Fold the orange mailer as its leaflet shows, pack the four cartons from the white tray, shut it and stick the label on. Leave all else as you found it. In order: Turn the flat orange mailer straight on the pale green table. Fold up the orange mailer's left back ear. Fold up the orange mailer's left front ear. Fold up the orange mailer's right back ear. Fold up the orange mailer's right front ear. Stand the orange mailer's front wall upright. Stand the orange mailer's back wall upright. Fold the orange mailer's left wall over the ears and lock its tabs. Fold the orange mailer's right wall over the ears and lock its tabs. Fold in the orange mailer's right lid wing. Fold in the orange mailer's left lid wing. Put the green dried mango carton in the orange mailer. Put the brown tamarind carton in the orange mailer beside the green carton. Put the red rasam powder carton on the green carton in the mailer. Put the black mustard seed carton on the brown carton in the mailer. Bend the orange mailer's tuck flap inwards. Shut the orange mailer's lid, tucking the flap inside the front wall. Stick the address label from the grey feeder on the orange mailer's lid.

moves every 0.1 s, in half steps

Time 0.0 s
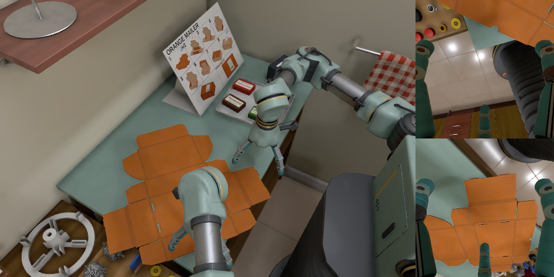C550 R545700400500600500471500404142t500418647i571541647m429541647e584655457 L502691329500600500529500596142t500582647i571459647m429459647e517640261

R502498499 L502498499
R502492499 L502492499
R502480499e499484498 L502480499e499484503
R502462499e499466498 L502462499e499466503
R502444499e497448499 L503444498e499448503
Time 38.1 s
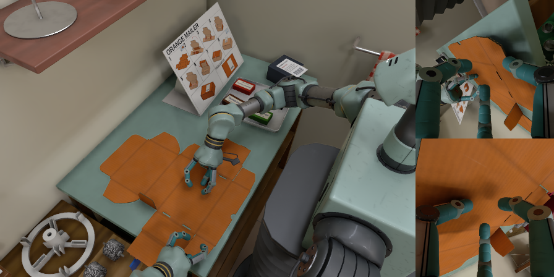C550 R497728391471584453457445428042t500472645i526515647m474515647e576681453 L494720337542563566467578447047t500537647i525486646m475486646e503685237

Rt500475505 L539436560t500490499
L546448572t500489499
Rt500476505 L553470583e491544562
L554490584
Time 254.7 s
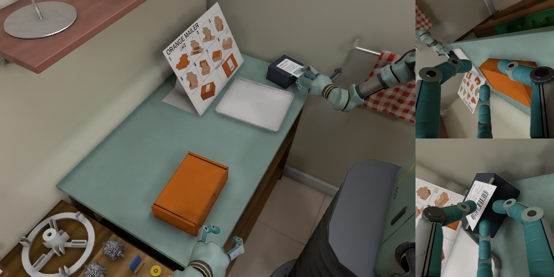C550 R606717521458520589515598485028t500478646i519511646m481511646e673651453 L514695330537562570472579445043t500530646i525485646m474485647e519662223

hold
R500496500
hold
hold
R500496500t500504500i497498500m503498500
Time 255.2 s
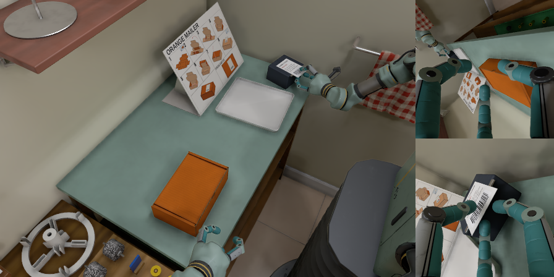C550 R605717522458520589515598485028t500478646i519511646m481511646e672652453 L514695329537562570472579445043t500530646i525485646m474485647e519662223

R500496500t500505500i496498500
R498496501t500505500m504498500
Rt500505500i496498500m504498500
R498494501t500505500i496498500m504498500
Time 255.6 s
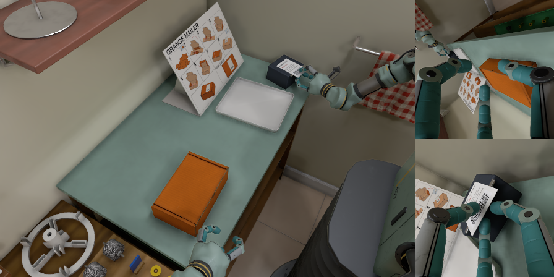C550 R605717522458520589515598485019t500483647i515509646m485509646e672652453 L514695329537562570472579445043t500530646i525485646m474485647e519662223

Rt500505500i496498500m504498500
R498494501t500505500i496498500m504497500
R500494500t500505500i496498500m504497500
Rt500505500i496498500m504497500
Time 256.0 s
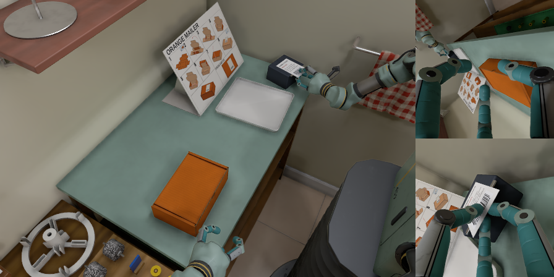C550 R604717523458520589515598485008t500489647i511506646m489506647e672652453 L514695329537562570472579445043t500530646i525485646m474485647e519662223

Rt500499500i496497500m504498500
Rt500499500i496497500m504498500
Ri495496500m505497500
Rt500501499i497498499m503498499
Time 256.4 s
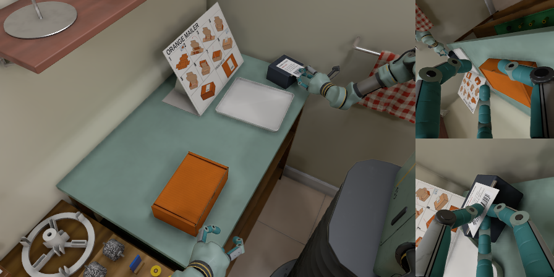C550 R604717523458520589515598485003t500489647i507505647m493504647e672652453 L514695329537562570472579445043t500530646i525485646m474485647e519662223

Rt500506497i495497496m505497496
Rt500510495i490494492m510495493
Rt500512494i486492490m513493491
R501490495 Lt500496500i497502500m504502500
